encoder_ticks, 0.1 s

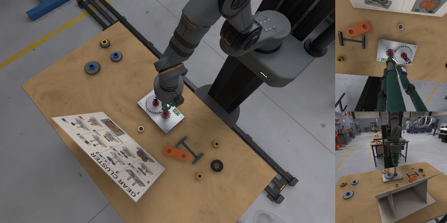R joints 17 -10 27 127 -7 30 -68, 500 -82 173, -1 0 -100, 79 -61 -1, 33. Torso joints 886. Base. Camera 722 123 953, -24 -22 -94, -74 67 3
2239,1940,2354,3497,1965,2393,1277,33,886,0,0,2048

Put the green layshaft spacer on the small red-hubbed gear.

2245,1944,2366,3496,1961,2378,1279,25,886,0,0,2048
